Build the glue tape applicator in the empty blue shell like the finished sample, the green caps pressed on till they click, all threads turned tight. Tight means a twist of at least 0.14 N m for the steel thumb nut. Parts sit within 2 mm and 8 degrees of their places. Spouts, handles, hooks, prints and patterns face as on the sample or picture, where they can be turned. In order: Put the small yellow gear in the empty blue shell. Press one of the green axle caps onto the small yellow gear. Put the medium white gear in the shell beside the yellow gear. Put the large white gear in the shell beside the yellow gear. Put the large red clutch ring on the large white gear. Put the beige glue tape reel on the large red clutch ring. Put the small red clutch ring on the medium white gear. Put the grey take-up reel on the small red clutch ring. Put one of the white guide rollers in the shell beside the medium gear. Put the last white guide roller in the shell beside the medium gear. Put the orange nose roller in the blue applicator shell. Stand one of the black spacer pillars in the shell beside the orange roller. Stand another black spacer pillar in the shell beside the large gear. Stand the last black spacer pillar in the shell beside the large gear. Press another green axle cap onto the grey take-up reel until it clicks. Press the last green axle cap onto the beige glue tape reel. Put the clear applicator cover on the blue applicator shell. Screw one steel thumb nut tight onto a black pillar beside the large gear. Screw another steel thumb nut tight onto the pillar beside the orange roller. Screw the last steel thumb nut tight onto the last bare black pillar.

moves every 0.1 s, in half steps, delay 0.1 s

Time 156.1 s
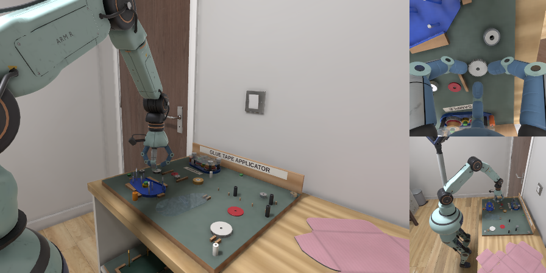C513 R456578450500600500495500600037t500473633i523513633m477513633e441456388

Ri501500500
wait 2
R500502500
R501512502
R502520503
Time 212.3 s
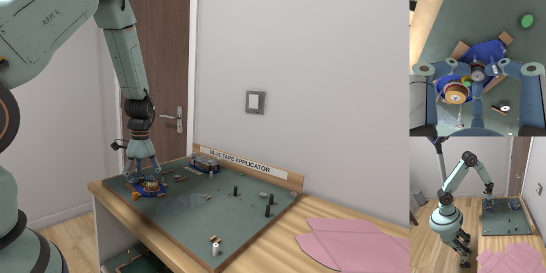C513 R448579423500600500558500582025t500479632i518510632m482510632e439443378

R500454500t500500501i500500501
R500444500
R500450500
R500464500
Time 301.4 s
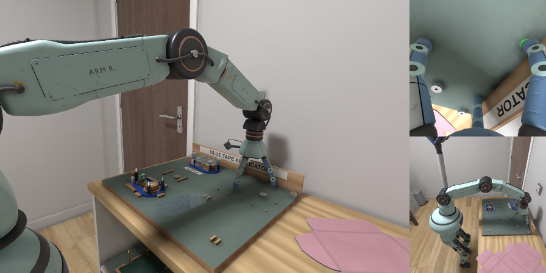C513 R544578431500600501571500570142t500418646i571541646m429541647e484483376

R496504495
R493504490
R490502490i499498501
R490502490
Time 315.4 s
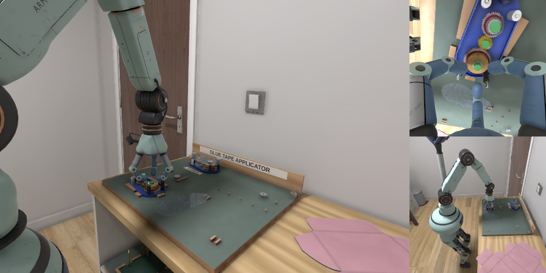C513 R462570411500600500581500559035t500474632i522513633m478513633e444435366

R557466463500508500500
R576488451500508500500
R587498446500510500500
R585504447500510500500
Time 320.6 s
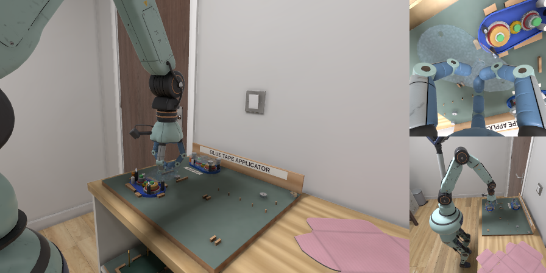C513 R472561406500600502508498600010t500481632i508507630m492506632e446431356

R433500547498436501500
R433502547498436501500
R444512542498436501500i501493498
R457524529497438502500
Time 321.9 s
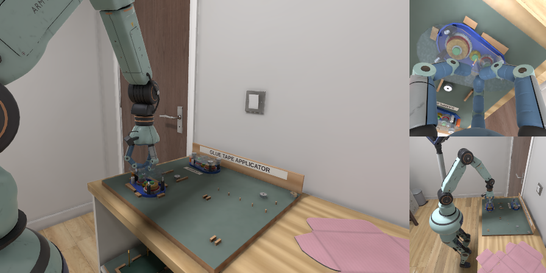C513 R453568419500600498427501569010t500481632i508506631m493506631e439436369

R501510502501504504500
R500512500
R500512500
R500510500
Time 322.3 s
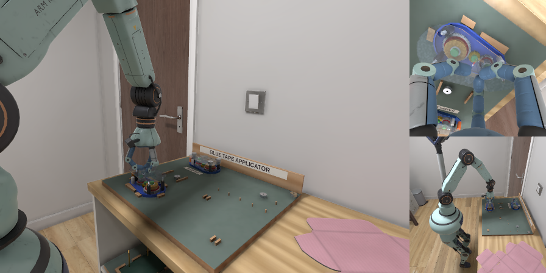C513 R453570420497600498429499570010t500481632i508506631m493506631e440438371

R500510500t500509495m500493497
R500510500
R500510500
R500510500
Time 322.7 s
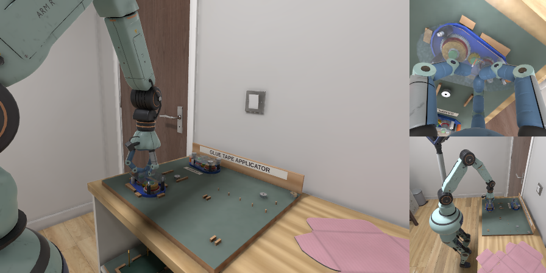C513 R453572420497600498429499570010t500481632i508506631m493506631e441439373

hold
hold
hold
Rt500505497i500497499m500497498
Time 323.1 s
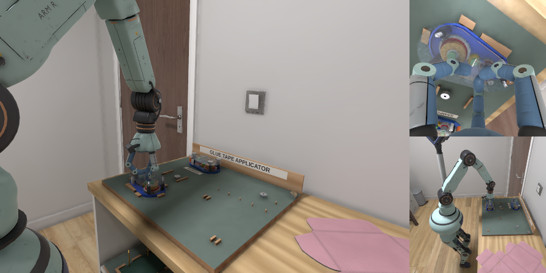C513 R453574420497600498429499570010t500481632i508506630m493506631e441440373

Rt500499500i499500500m501500500
Rt500498500i502501500m498501500
Rt500496500i504502500m496502500
Rt500491499i512506500m487506500
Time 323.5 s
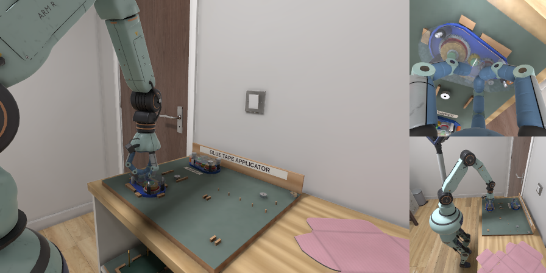C513 R453574420497600498429499570013t500479633i509507631m492507632e441440373

Rt500492500i511505501m487506500
Rt500499500i509504502m490504501
hold
hold
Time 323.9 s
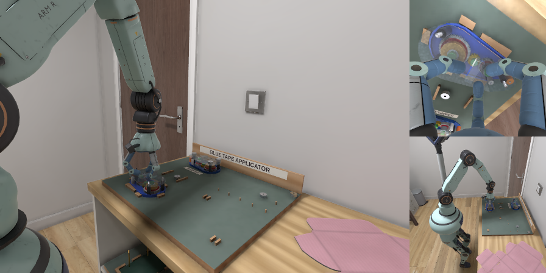C513 R453573420497600498429499570034t500473632i520512632m479513632e441440373

hold
hold
hold
R500490500500502500500
R500474500500506500500
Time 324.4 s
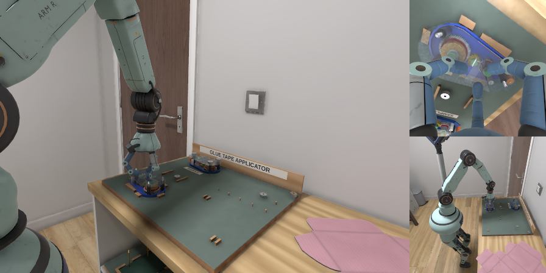C513 R453573420497600498429499570034t500475632i521513632m478513632e441440373

R513460498500512500500
R538452494500520500500
R567460493500526500500
R587482490500528500500
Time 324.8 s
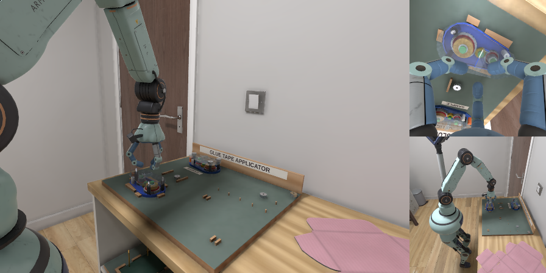C513 R458564419497600499438499578034t500475632i521513632m478513632e441436368

R599498489499528498500
R603502488499528498500
R603500488499526498500
R600500488499526498500
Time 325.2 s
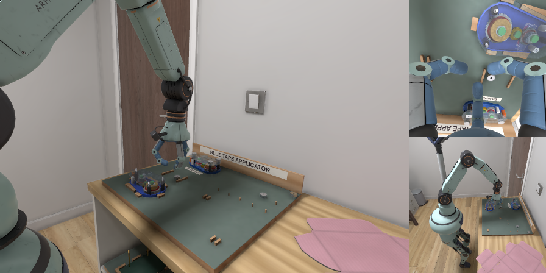C513 R483563416497600499458500591034t500475632i521513632m478513632e452439365

R600500488500528497500
R600500488500528497500
R602500489500528497500
R603502488499528498500
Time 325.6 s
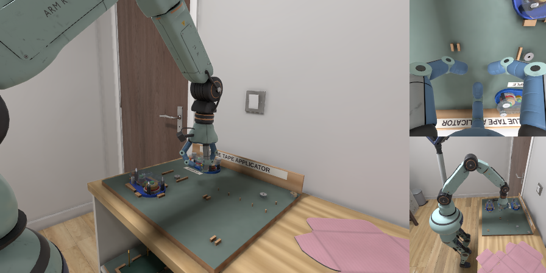C513 R502563413497600499475500597034t500475632i521513632m478513632e460442365

R602502489499526498500
R600500488500526497500
R600500488500528497500
R603500488500528497500
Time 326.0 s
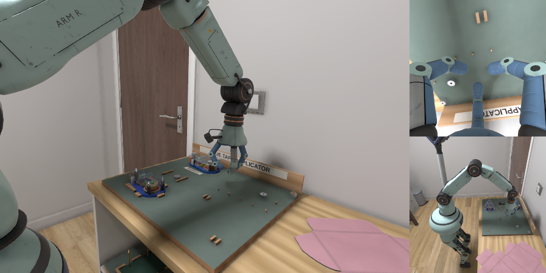C513 R527563410498600500498500600034t500475632i521513632m478513632e474452364

R599506489500528497500
R594514490500528497500
R578530492500528497500
R548550494500528497500
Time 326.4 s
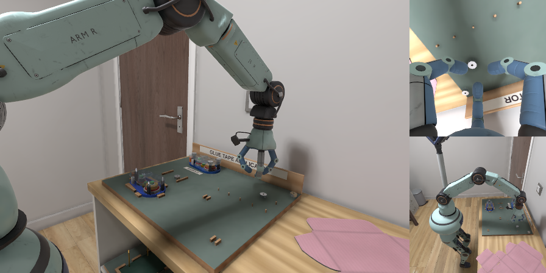C513 R547567407498600500520500598034t500475632i521513632m478513632e484465363

R522556499500526497500
R507550500499528498500
R502532499499522498500
R500516500
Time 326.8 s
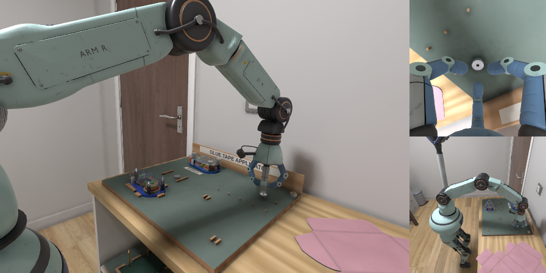C513 R550577407499600500538501592034t500475632i521513632m478513632e488472365

hold
hold
hold
R499514498t500502500i499499500m501499500
R497528500502500499500t500505499i496497498m504497498
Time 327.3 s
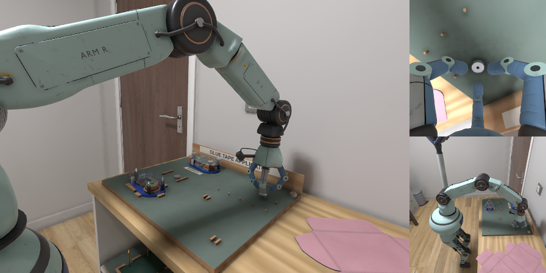C513 R550577407500600500539500592034t500475632i521513632m478513632e488473365

R498530501t500502500i499499500m501499500
R500520500t500504499i496497498m504498498
R500510500t500499501i501501501m500500501
hold
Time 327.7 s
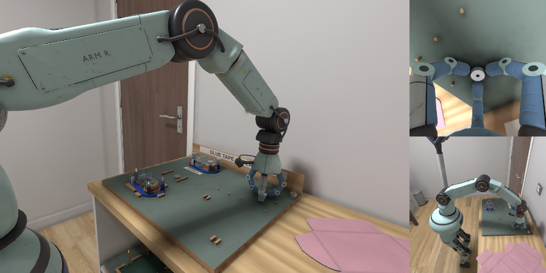C513 R550583407500600500539500592028t500478632i519511632m481511631e489475365

hold
hold
Rt500505500i496498501m504498501
hold
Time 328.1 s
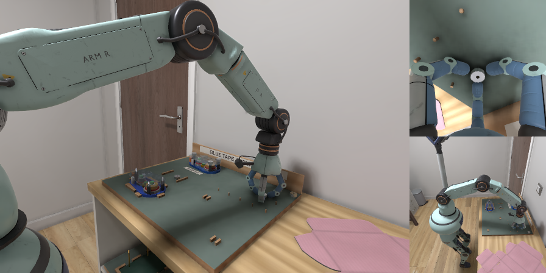C513 R550583407500600500539500592029t500477633i520512632m481511632e489475366

Rt500505500i496497500m504498500
Rt500504500i495497500m505497500
Rt500504500i495497500m505497500
Rt500499499i499499499m501499499
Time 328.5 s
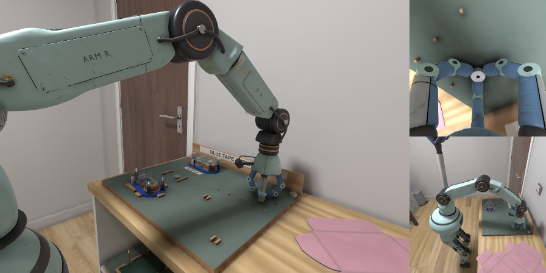C513 R550583407500600500539500592018t500483633i515509633m485509633e489475366

Rt500501498i497498497m503498497
Rt500503497i494497495m506497495
Rt500505497i493496495m507496495
hold
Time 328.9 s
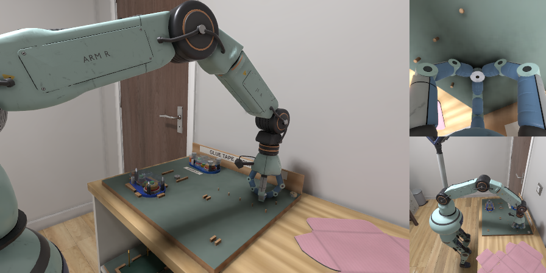C513 R550583407500600500539500592017t500483632i514508632m486508632e489475366

hold
hold
R500486500
R500470500500496500500
R500444500500480500500
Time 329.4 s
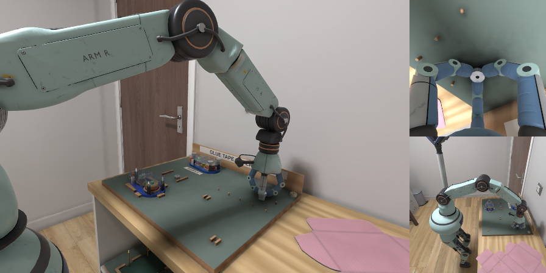C513 R550580407500600500538500593016t500483632i514508632m486508632e488473365

R497422500500462500500
R479412498500452500500
R455418496500448500500
R425446496500448500500
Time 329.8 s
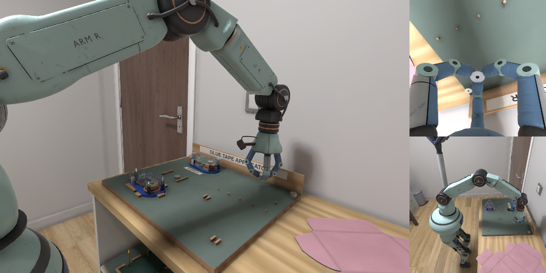C513 R547565407500600501510499599016t500483632i514508632m486508632e484464363

R399476495498446501500
R391496494498448501500
R391500494498448501500
R388500494500446503500
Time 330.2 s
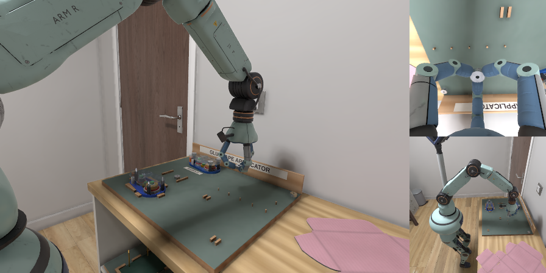C513 R526560406501600500471500596016t500483632i514508632m486508632e472449361

R388498494501446502500
R390498492500448500500
R390500492498448501500
R391500494500448503500
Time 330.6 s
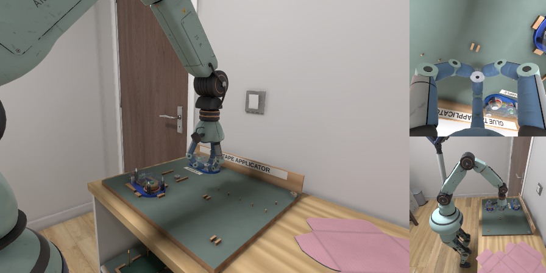C513 R498560405501600500431500573016t500483632i514508632m486508632e457436358

R391500494500448503500
R391500494498448501500
R391500494500448500500
R398506494501448502500
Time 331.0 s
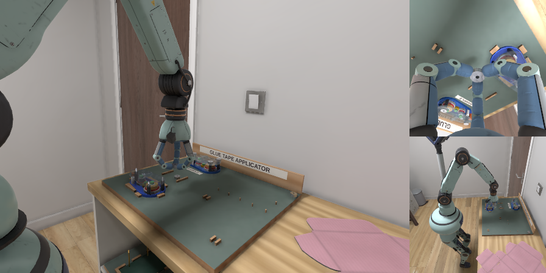C513 R474560404501600500408501540016t500483632i514508632m486508632e445430356

R408514494500448503500
R440526497500448503500
R474532499500452503500
R493524500500472503500
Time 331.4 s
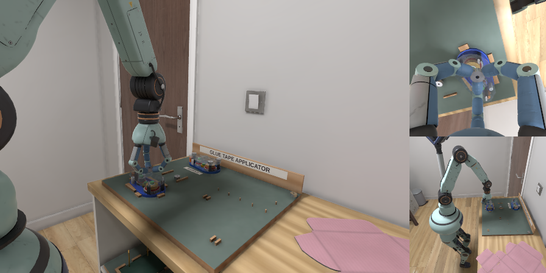C513 R460564403500600500400500506016t500483632i514508632m486508632e441429357

R498508501500490500500
R500500500
hold
hold
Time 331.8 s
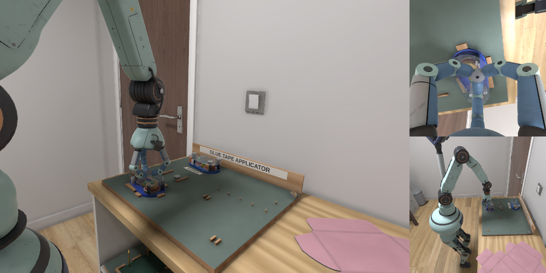C513 R460566403500600500400500498016t500483632i514508632m486508632e441431359

R500504500
R500510500
R500512500
R502510499
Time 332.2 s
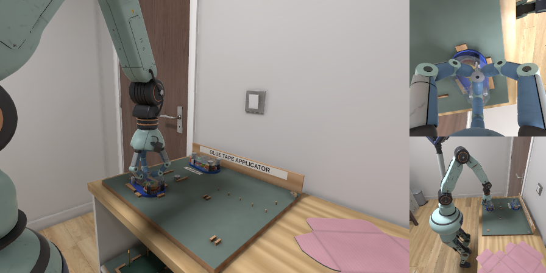C513 R460568403500600500400500498016t500483632i514508632m486508632e442431360

R502510499
R500512500
R500512500
R500510500
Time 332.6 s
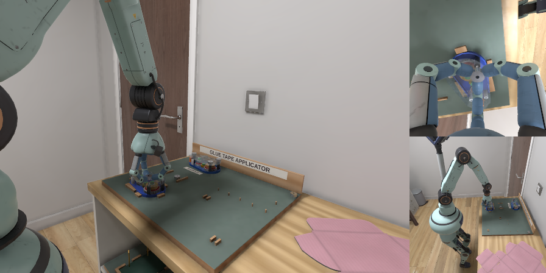C513 R460570403500600500400500498016t500483632i514508632m486508632e443433362

R498508501
R498508501
R500508503
R500510500
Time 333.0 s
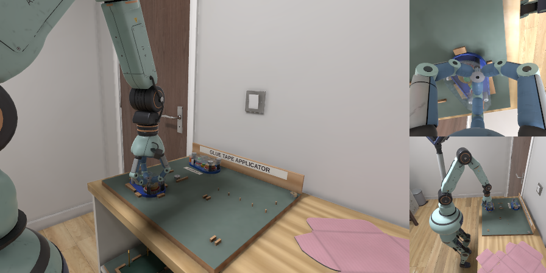C513 R460572403500600500400500498016t500484631i514508632m486507631e443434363

R500500500
Ri494496497m505496498
hold
hold
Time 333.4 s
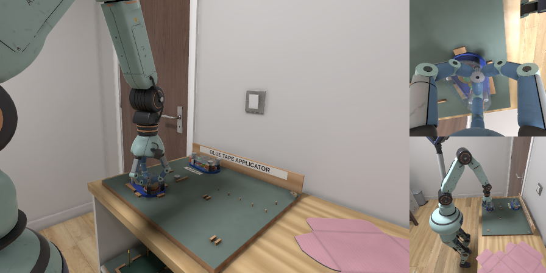C513 R460572403500600500400500498016t500483632i514507632m486507632e443434363

hold
hold
R500490500
R500480500
R500476500
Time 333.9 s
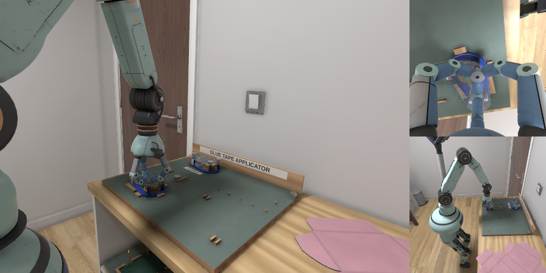C513 R460570403500600500400500498016t500483632i514507632m486507632e443432362

R500478500
hold
R500496500
hold
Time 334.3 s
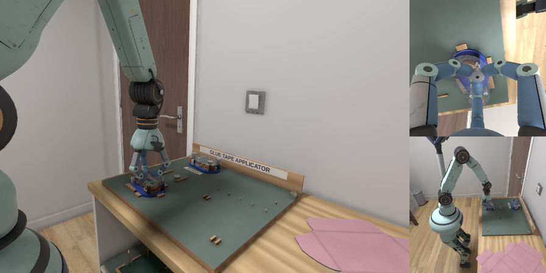C513 R460567403500600500400500498016t500483632i514507632m486507632e442431360

hold
hold
R500504500
R500508500
R500510500
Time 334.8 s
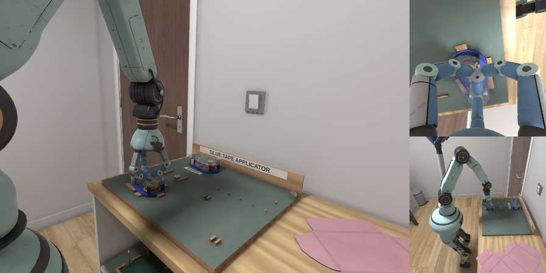C513 R460567403500600500400500498016t500483632i514507632m486507632e442431360

R500510500
R502510499
R502512499
R500512500
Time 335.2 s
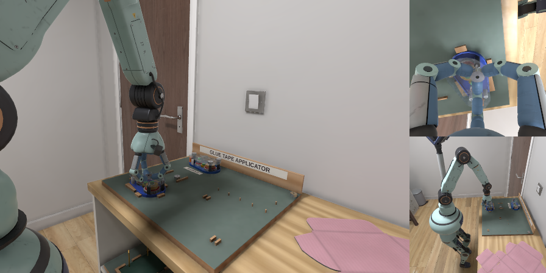C513 R460569403500600500400500498016t500483632i514507632m486507632e442432361

R500510500
R498508501
R500506503
R500508503
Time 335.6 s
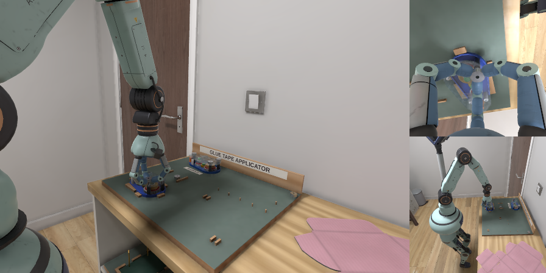C513 R460571403500600500400500498016t500483632i514507632m486507632e443433363

R500510500
R500512500
R500510500
hold
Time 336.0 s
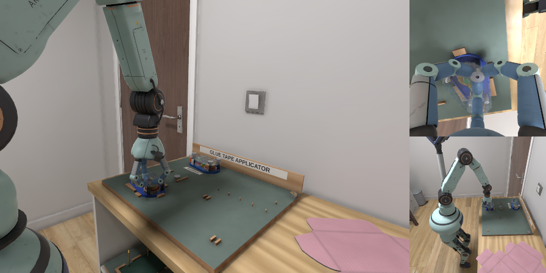C513 R460574403500600500400500498016t500483632i514507632m486507632e444435364

hold
R500502500500524500500
R500502500500550500500
R500502500500574500500
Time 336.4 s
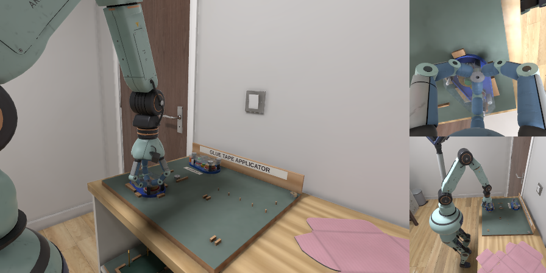C513 R460574403500600500401500516016t500483632i514507632m486507632e444435365

R500502500500592500500
R500502500500602500500
R500502500499606498500
R500502500499606498500
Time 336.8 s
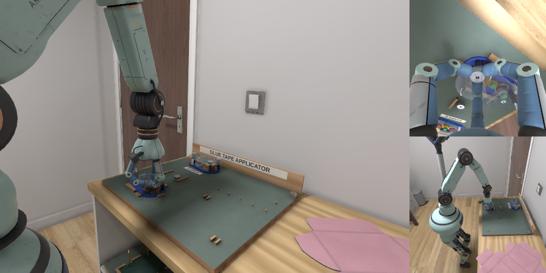C513 R460574403500600500437500578016t500483632i514507632m486507632e444435365

R499502498500602500500
R499502498500604500500
R500502500499606498500
R500502500499604498500
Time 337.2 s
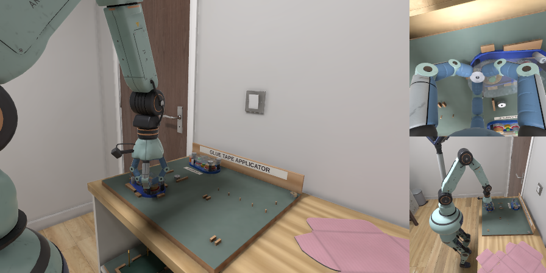C513 R460574403500600500510500600016t500483632i514507632m486507632e444435365

R499502498502602499500
R499502498502606499500m506496495
R500502500500604500500
R498502501500602500500
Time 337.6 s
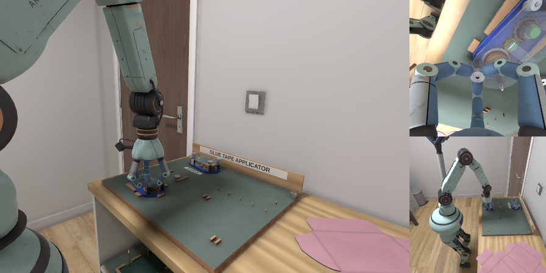C513 R460574403501600500570499572016t500483632i514507632m486507632e444435365

R498502501499606498500
R500502500499606498500
R500502500500604500500
R500502500500606500500
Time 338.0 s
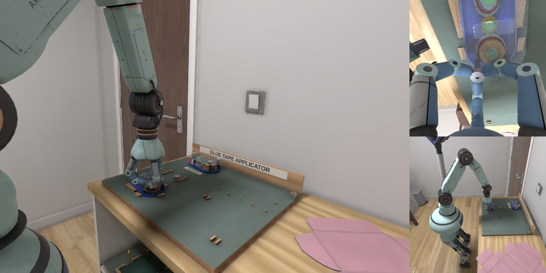C513 R460574403501600500600499492016t500483632i514507632m486507631e444435365

R500502500499604498500
R500502500499604498500
R500502500500602500500
R500502500500604500500
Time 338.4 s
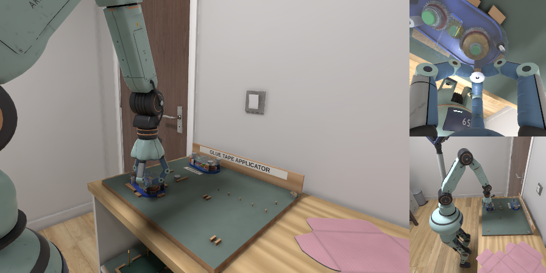C513 R460574403500600499565500424016t500483632i514507632m486507631e444435365

R500502500499604498500
R501502502499604498500
R501502502499596498500
R500502500500560500500
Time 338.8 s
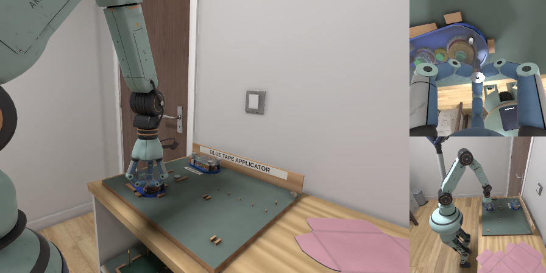C513 R460574403500600499495499400016t500483631i514507632m486507631e444435365

R500502500
hold
hold
R500494500500494500500t500502499i497498498m503498498
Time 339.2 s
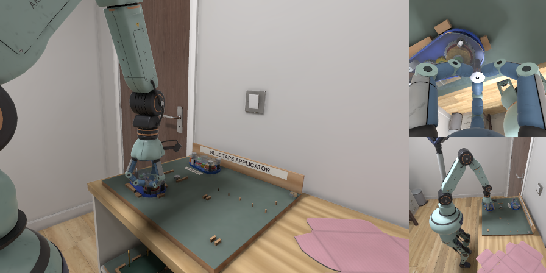C513 R460574403500600500486500401016t500483631i514507632m486507631e444435365

R500490500500486500500t500501500i499500500m501500500
R500492500500468500500t500498500i502501500m498501500
R500496500500448500500t500497500i502501500m498501500
R500498500500424500500t500498499
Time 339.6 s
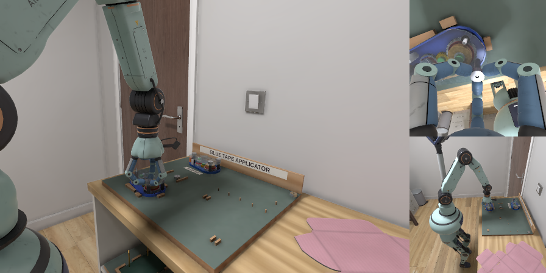C513 R460573403500600500509500400020t500481632i516508632m484508632e444434364

R500498500500404500500
R500500500501396502500i501501500m499501500
R500500500500396503500
R500500500500396500500t500500501i501501500m499502500
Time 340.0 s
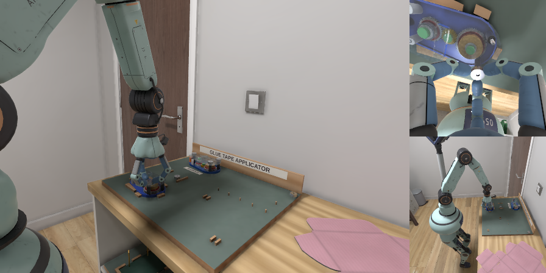C513 R460573403500600500568500427022t500480631i517509632m484509632e443434364

R500500500500394500500t500499501i501501500
R500500500501394502500
R500502500501394502500
R502500499500394500500
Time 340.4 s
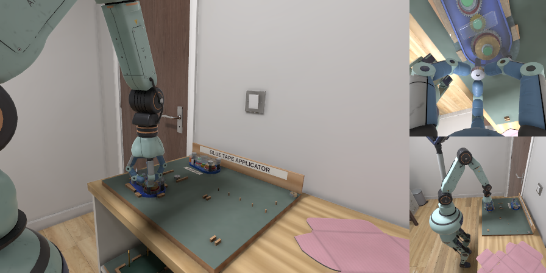C513 R460573403501600500600499507025t500479632i518510632m483510632e444434364

R500500500500396500500
R500500500498396501500
R500500500498396501500
R500500500501394502500
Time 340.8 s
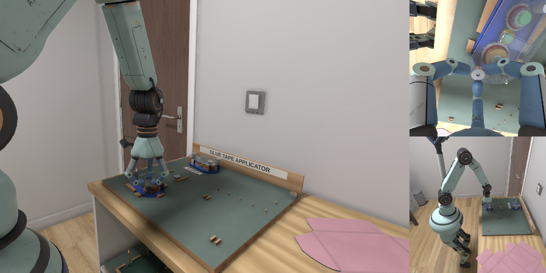C513 R460573403501600500565500576025t500479632i518510632m483510632e443434364

R500500500501396502500
R500500500500394500500
R500500500500394500500
R500500500500392500500
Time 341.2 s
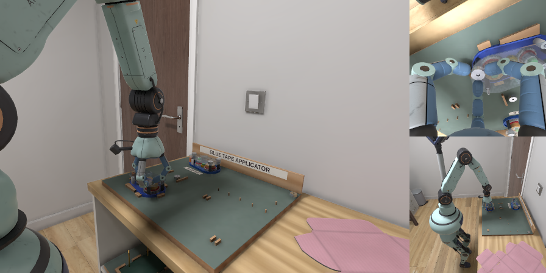C513 R460573403501600500502500600025t500479632i518510632m483510632e444434364

R500500500500392500500
R500500500498394501500
R500500500500394503500
R501500502501394502500
